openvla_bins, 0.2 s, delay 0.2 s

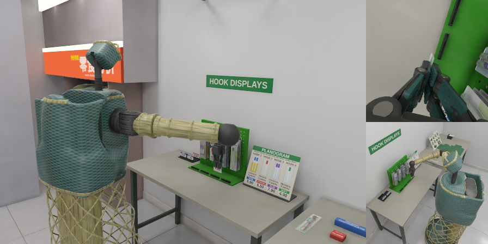R 242 301 1858, 0 98 22, 74 -14 65, 2. Base. Camera 798, 2 -98 -21

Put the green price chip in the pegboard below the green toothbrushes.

142 140 132 129 129 128 0 128 128 128
